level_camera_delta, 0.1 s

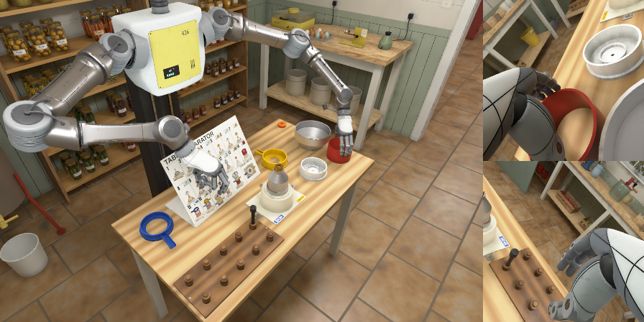R -104 690 728, 0 100 0, 95 0 -31, 48, tips 13 19 134, 25 83 135, 7 83 135, -11 43 71. L 469 915 1249, 0 100 0, -3 0 100, 104, tips 7 22 127, 25 -124 127, 6 -125 128, -11 -125 124. Base. Camera 971, -1 63 78, 100 1 0

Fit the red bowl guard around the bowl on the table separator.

R500500500500500500501t500499500m500501500r500501499 L499504500500500500500t501495502i500504503m500505503r500506504 B500500500
